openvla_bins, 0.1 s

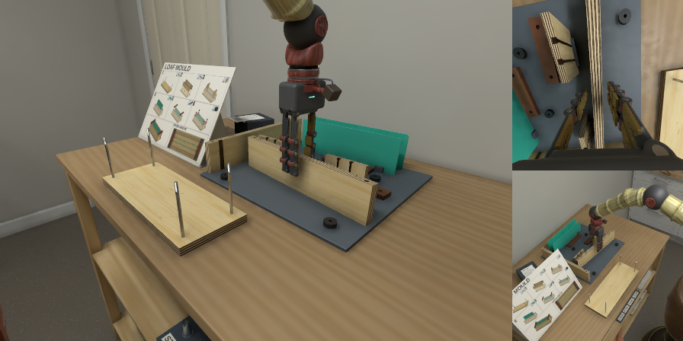R 99 -19 662, 2 92 40, -80 25 -54, 42. Base. Camera 325, -1 -92 -40

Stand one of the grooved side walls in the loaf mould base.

128 128 128 129 128 129 4 128 128 128
